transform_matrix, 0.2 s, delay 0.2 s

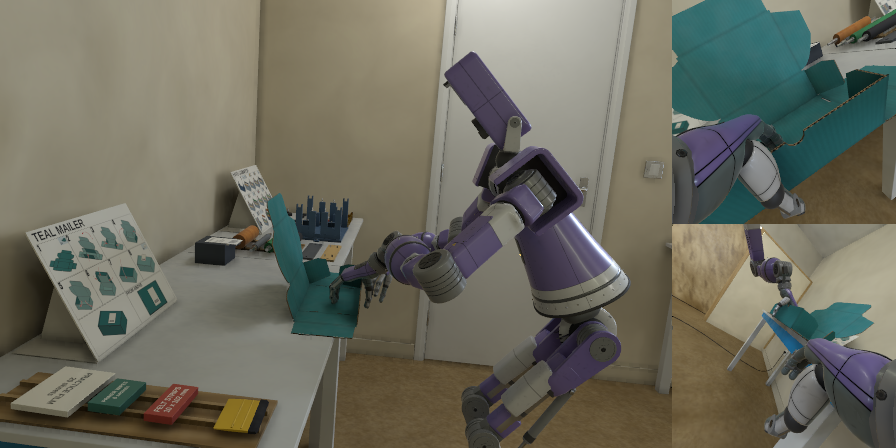R 438 -343 698, 16 48 -86, 27 82 51, 65, tips 15 7 124, 21 87 126, 4 87 125, -13 88 121. L 495 32 794, 9 -15 -99, -99 6 -10, 75, tips 15 -2 124, 21 -92 125, 4 -92 125, -12 -93 121. Base. Camera 348 1611 1314, 13 -97 -19, -99 -14 6
right matrix: -0.948 0.273 0.165 0.438 0.319 0.818 0.479 -0.343 -0.004 0.506 -0.862 0.698; gripper: 0.065; thumb: 0.015 0.007 0.124; index: 0.021 0.087 0.126; middle: 0.004 0.087 0.125; ring: -0.013 0.088 0.121
left matrix: -0.073 -0.993 0.092 0.495 -0.988 0.059 -0.145 0.032 0.139 -0.102 -0.985 0.794; gripper: 0.075; thumb: 0.015 -0.002 0.124; index: 0.021 -0.092 0.125; middle: 0.004 -0.092 0.125; ring: -0.012 -0.093 0.121
base: 0.000 0.000 0.000

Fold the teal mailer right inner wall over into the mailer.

right matrix: -0.956 0.255 0.148 0.446 0.295 0.829 0.475 -0.332 -0.002 0.498 -0.867 0.698; gripper: 0.066; ring: -0.013 0.087 0.121
left matrix: -0.069 -0.996 0.061 0.494 -0.988 0.059 -0.143 0.031 0.139 -0.070 -0.988 0.786; gripper: 0.072; index: 0.021 -0.089 0.125; middle: 0.004 -0.088 0.126; ring: -0.012 -0.089 0.121
